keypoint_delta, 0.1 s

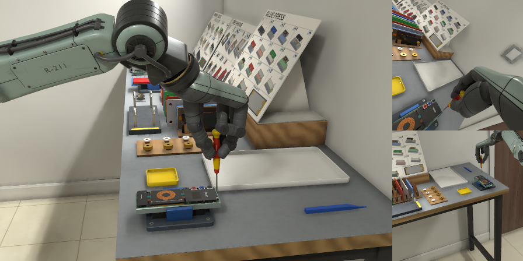R 35 279 657, 8 99 8, 82 -11 56, 1, tips 22 45 148, 31 67 150, 8 62 149, -14 51 69. Base. Camera 425, 0 35 94, 100 0 0

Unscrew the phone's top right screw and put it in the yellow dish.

R498501505505499499501500487t501506498i499494498m500500500r500499500 B500500500
